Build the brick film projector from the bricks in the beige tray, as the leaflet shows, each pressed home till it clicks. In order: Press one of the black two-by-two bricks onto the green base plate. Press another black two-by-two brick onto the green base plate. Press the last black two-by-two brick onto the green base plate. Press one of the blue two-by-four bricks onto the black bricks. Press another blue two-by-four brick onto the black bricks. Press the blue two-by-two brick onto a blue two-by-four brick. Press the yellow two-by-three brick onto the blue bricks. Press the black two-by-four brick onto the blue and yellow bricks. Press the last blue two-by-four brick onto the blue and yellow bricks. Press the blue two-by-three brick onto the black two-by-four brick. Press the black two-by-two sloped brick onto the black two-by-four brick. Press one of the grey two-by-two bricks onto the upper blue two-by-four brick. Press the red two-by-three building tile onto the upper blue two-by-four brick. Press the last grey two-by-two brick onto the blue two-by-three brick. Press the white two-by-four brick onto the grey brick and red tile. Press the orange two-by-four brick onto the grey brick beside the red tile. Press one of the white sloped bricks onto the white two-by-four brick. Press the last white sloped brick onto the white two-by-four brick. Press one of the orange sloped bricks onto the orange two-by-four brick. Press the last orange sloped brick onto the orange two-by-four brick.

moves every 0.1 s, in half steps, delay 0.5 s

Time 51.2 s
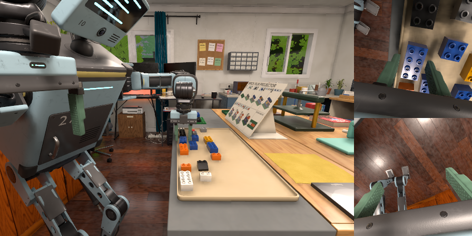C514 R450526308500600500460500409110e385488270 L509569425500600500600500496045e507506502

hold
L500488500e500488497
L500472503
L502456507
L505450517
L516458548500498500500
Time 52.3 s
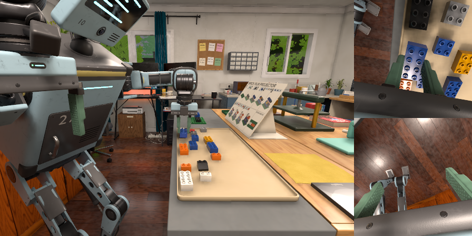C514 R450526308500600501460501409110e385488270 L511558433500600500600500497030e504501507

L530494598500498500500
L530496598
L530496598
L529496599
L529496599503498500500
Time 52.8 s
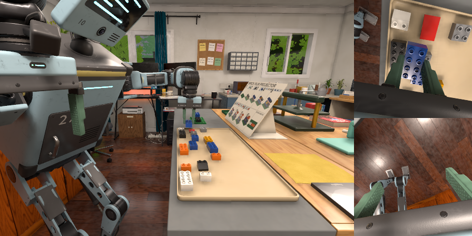C514 R450526308500600501460501409110e385488270 L518557457500600500600500497030e488504528

L530496598
L530500598
L530502598e468510515
Re503506500 L528502594e474512513
L527502588e481506508
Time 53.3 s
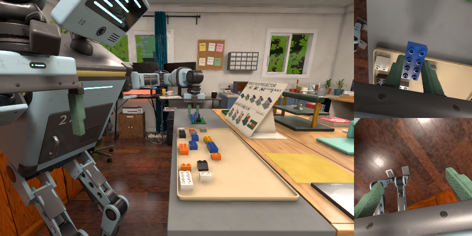C514 R450526308500600500460501409110e385488270 L526555484500600500600500499030e472506539

L523504574501498498500e488500506
L516508556e492502504
L511508537e496502502
L508508522e497502500
L503506510500498500500
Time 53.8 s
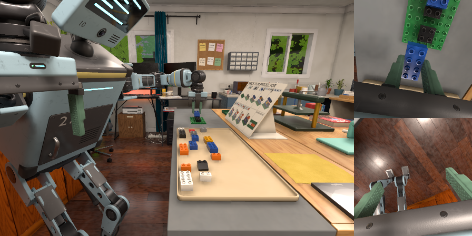C514 R450526308500600500460500409110e385489270 L534555510500600500600500499030e465508543

hold
hold
hold
L500510500
L502518501
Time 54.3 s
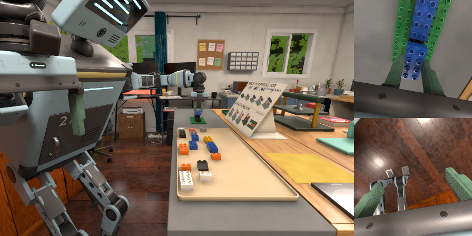C514 R450526308500600500460500409110e385489270 L537558520500600501600500500030e463509544

L502520501
L502518501
L500514503
L499512502
L500510500
L500508500
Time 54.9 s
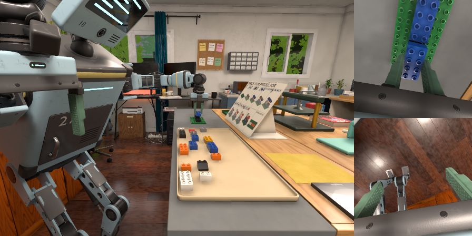C514 R450526308500600500460500409110e385489270 L537560520500600501600500501030e463509544

hold
L500504500
hold
hold
L499514502
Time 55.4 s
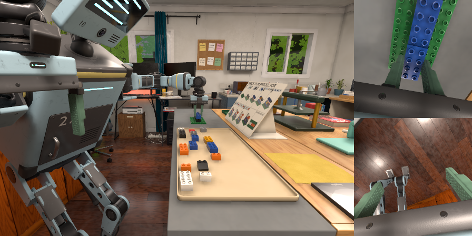C514 R450526308500600500460500409110e385489270 L537563520500600501600500500030e463509544

L499524502
L499530504
L499532504
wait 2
L499516502
L500502500500500503515
L500500500
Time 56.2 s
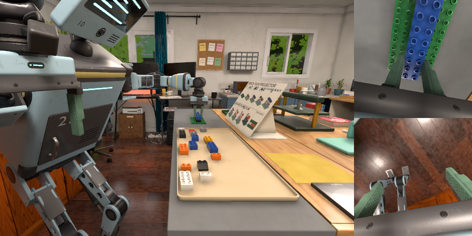C514 R450526308500600501460501409110e385489270 L537564520501600500600499500030e463509544

L500498500500500500500
L498496499
hold
hold
hold
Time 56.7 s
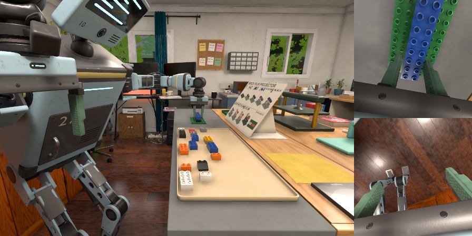C514 R451526308500600500460500409110e385489270 L537565520500600500600500501045e463509544

L500486500
L500470497500502500500
L497464478
L492468453
L487482423
L483496402
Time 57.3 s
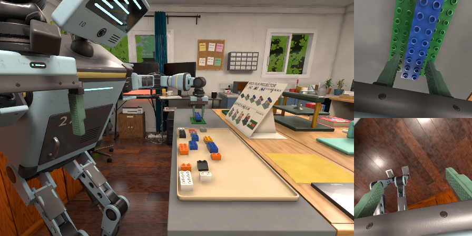C514 R451526308500600500460500409110e385489270 L537564520500600501600500501045e463508544

L483502392500502500500
L483506392
L483506392e547492473
Re497494500 L483506392e550486469
Re497496500 L482508391499502502500e555486462
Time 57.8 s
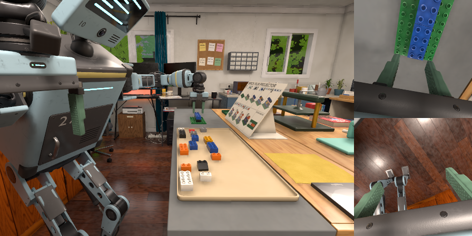C514 R450526308500600500460500409110e385489270 L535557508500600501600500500045e467508542

L482508394e561488459
L482506394
L482504394
L484506395
L484508398
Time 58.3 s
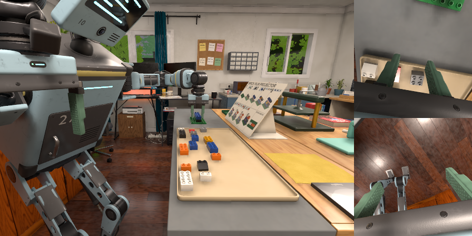C514 R451526308500600500460501409110e385488270 L530558478500600501600500499045e480505534

L486510412500502500500e548492439
L489510430e538492446
L493508451
L494506469
L498502486
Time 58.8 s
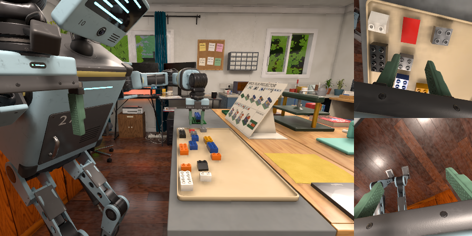C514 R450526308500600500460500409110e385488270 L525560449500600500600500498045e497503518

hold
hold
L500500500
L500502500
L500514500
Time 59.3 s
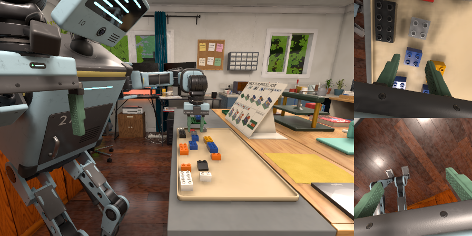C514 R451526308500600500460500409110e385488270 L523562434500600501600500497045e504502508

L502526501
L500532503500502500500
L499532502
L500522500
L500512500
hold
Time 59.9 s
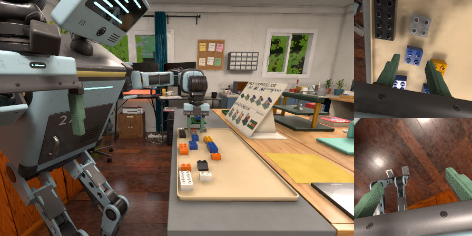C514 R450526308500600500460500409110e385488270 L523564434500600500600500497045e504504508

L500502500
L500500500500500500460
L500500500500500500460
L500500500500500500460
hold
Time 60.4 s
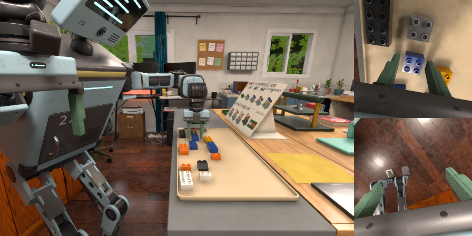C514 R450526308500600500460500409110e385488270 L523570434500600500600500496045e504506508

hold
hold
hold
hold
L500486500
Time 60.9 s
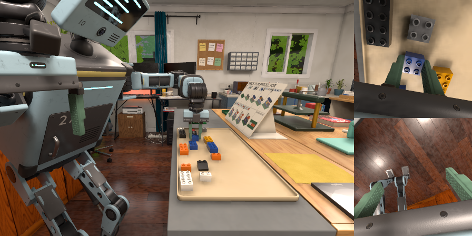C514 R450526308500600500460500409110e385488270 L523570434500600500600500496030e504506508

L499472502
L501454508500498500500
L503446522e487476520
L508458557
L512478594
L514490608
L514492611500498500500
L514492611
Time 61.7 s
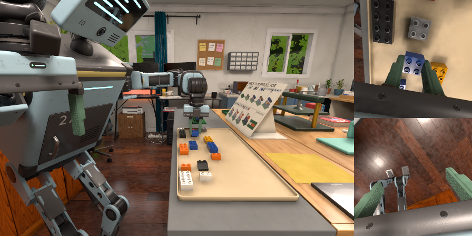C514 R451526308500600500460501409110e385488270 L523561436500600500600500497030e502503511

L514492611
L514492608
L515492609
L515496609
L515498609500498500500
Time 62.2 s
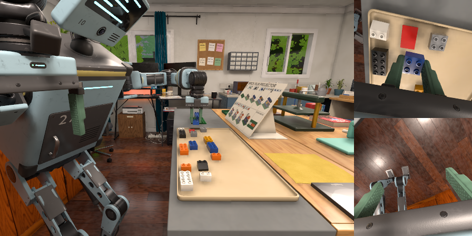C514 R450526308500600501460501409110e385488270 L527557465500600500600500498030e486504530

L514498608e453510524
L514500611e459514519
Re503504500 L514500611503498500500e466512514
L515502609e471506510
L515502606e479502507
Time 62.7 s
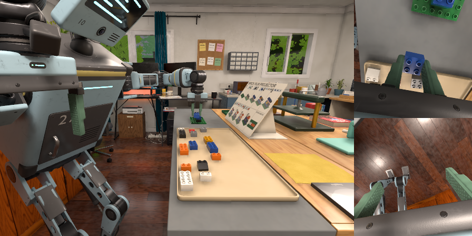C514 R450526308500600500460501409110e385488270 L531555498500600500600500499030e469507541

L513504600e486504504
L511504583
L510508564501498498500
L508508542
L504506524
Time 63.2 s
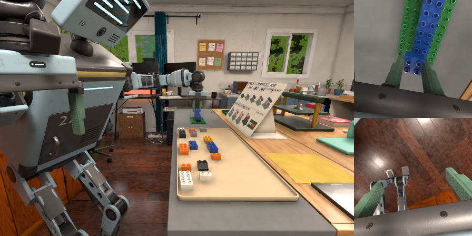C514 R451526308500600500460500409110e385488270 L535556527499600500600501500030e461509545

L501504511
hold
hold
hold
L500506500
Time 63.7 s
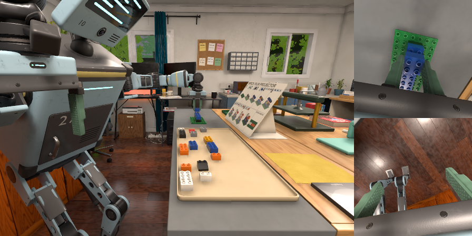C514 R450526308500600500460500409110e385489270 L537557540500600501600500500030e460509545

L500510500
L499510502
L500508500
L500506500
hold
hold
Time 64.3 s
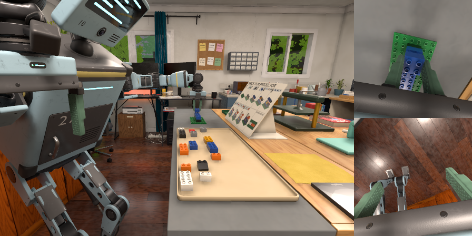C514 R450526308500600500460500409110e385489270 L537559541500600501600500500030e460509545

L500502500
L500498500
hold
L500498497
L500502497
L500506500
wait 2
L500512503
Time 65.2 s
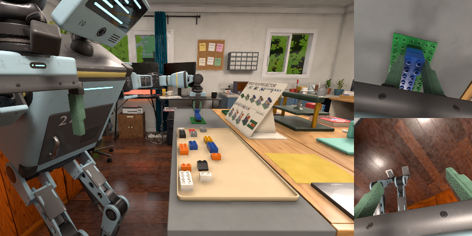C514 R450526308500600500460500409110e385489270 L536559540500600501600500500030e459509545

L500520503
L499524504
L499526504
hold
hold
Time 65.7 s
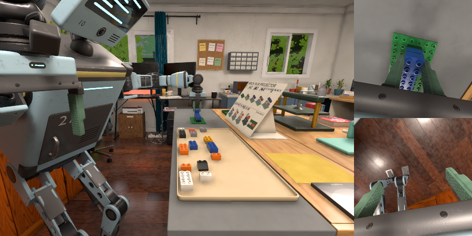C514 R450526308500600500460501409110e385489270 L536560540500600501600500500030e459509545

L500514503
L502502501499500502515
L500500500
L500500500500500500500
hold
hold
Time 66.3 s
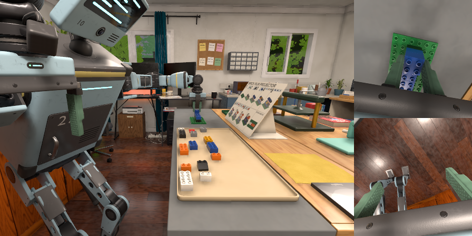C514 R450526308500600501460501409110e385489270 L536560540500600501600500500030e460509545

hold
L500484500
L501468496500498500500
L500460477
L500464454
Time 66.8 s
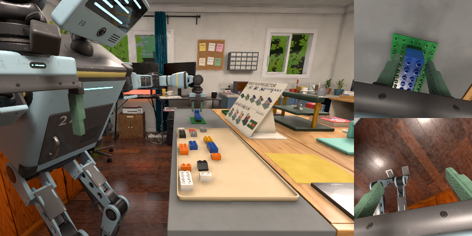C514 R450526308500600500460500409110e385489270 L536560540500600501600500500045e460509545

L500478426
L500492400
L500500388
L501502386499498502500
L500504388
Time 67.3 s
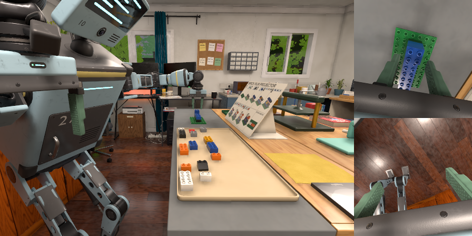C514 R450526308500600500460500409110e385489270 L536553536500600501600500501045e460508545

L500506388
L500508388500498500500
Re499500502 L500510388e553488468
L499510389
L501508389
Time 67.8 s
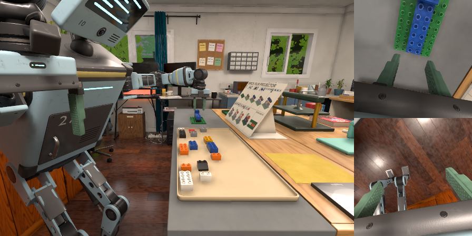C514 R450526308500600500460500409110e385489270 L537552503500600501600500502045e469507541

L500514390
L501512389
L500510390498498499500
L500510390e559486432
L500512390
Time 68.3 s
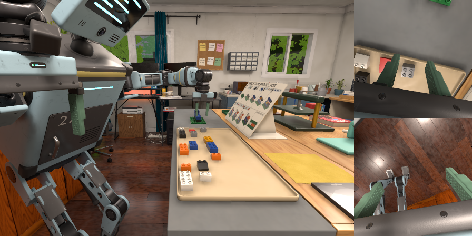C514 R450526308500600500460500409110e385488270 L537555476500600501600500503045e484504531

L500512393
L501516409499498502500
L502516430
L499514453
L500510472
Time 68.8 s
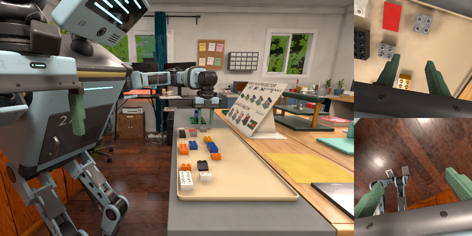C514 R450526308500600500460500409110e385488270 L537558445500600500600500504045e500502513

L501508486
L501504496
L500500500
hold
L500502500
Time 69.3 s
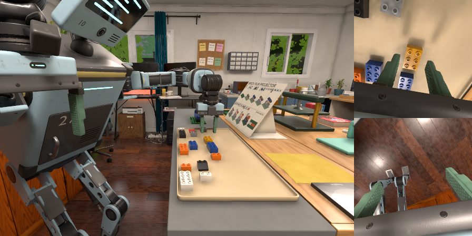C514 R450526308500600500460500409110e385488270 L537562428500600500600500505045e508503499

L499514502
L499526502
L499532502
L500532500500498500500
L500522500
L500512500
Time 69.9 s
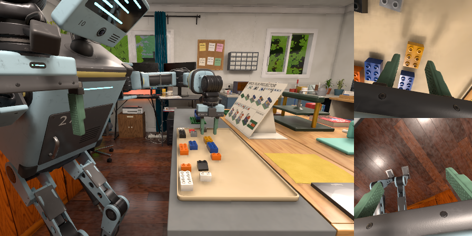C514 R450526308500600500460500409110e385488270 L537563427500600500600500505045e508504499

hold
hold
L500500500500500500460
L500500500500500500460
L500500500500500500460
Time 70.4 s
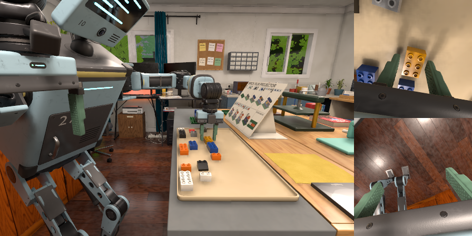C514 R450526308500600500460500409110e385489270 L537570428500600500600500506045e508506499

hold
hold
hold
L500488500e499484502
L502472501e499482502
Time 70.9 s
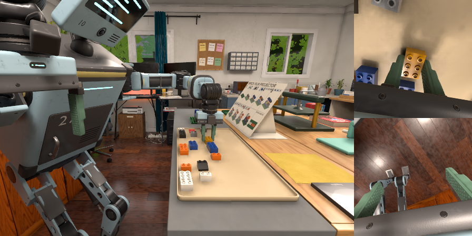C514 R450526308500600500460500409110e385489270 L537570428500600500600500506030e508507499

L501454506500502500500e495480509
L499446520
L501454554
L499470588500502500500
L499480604
L500484607
L499486604
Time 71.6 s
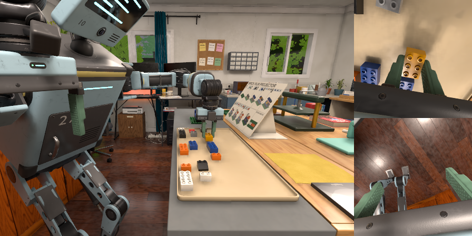C514 R451526308500600500460500409110e385488270 L537563429500600500600500505030e507502501

L499486604502502501500
L501486605
L500486607
L500488607
L501490605
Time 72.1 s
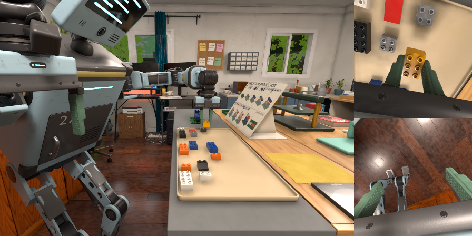C514 R450526308500600501460501409110e385488270 L537556454500600499600500504030e494503521

L501494605500502500500
L500498607
L501500608
L501502605
L500502602501502498500
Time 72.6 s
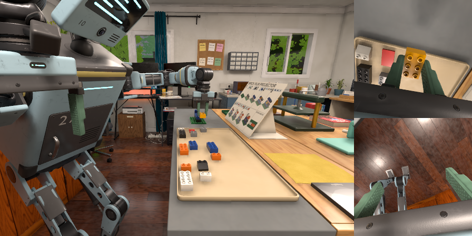C514 R450526308500600501460501409110e385488270 L537552482500600500600500503030e479505535

Re500498500 L500502597e468512515
L501504582
L500506561
L500510541502502501500
L501508524
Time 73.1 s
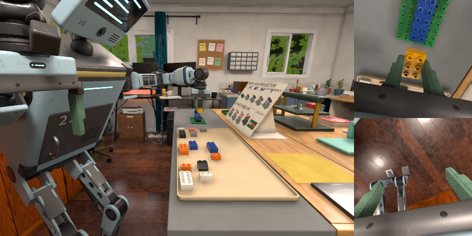C514 R450526308500600500460501409110e385488270 L537552511500600500600500502030e466507543

L500504510
hold
L500500500
hold
L500502500
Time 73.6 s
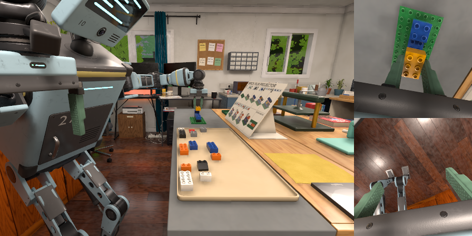C514 R450526308500600500460501409110e385488270 L537553529499600500600501500030e462509544

L500510500
L502518501
L500520503
L500518503
L499514502
L500510500
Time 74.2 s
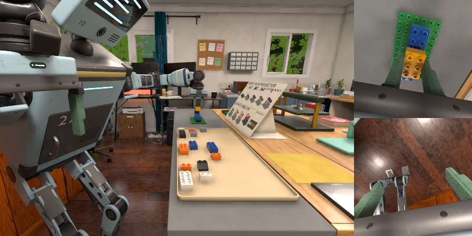C514 R450526308500600500460500409110e385488270 L536554530499600500600501500030e461509544

L500510500
L500508500
L500504500
hold
hold
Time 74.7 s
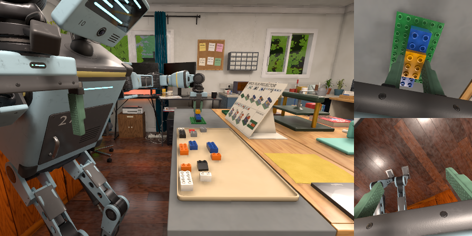C514 R450526308500600500460500409110e385488270 L537559530499600500600501500030e461509544

L502514501
L500524503
L499530504
L499532504
L499532504
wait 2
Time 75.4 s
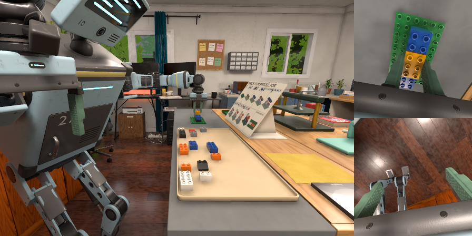C514 R450526308500600501460501409110e385488270 L537560530500600500600500500030e461509544

L500516503
L500502500500500500515
L500498500
hold
hold
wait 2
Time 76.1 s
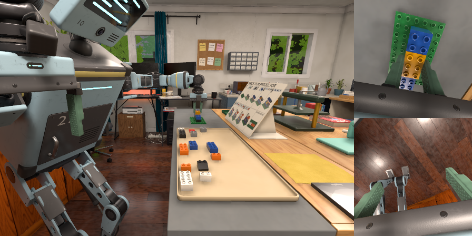C514 R450526308500600501460501409110e385488270 L537560530500600500600500500030e461509545

L500484500
L500468497
L493460479500498500500
L485464458
L475478429
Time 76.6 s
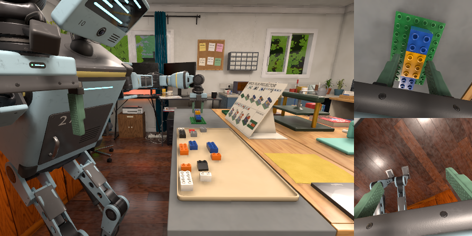C514 R451526308500600500460500409110e385488270 L537560531500600500600500500045e461509545

Re498500499 L469494407e504506498
L464504395
L464506395
L462510396499498502500
L462510396
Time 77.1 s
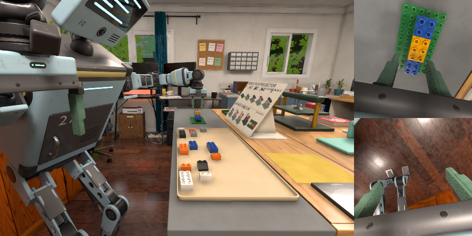C514 R450526308500600500460500409110e385488270 L533552519500600500600500501045e460508545

L464512395
L464516395
L465516396
L464514397499498502500
L464514397
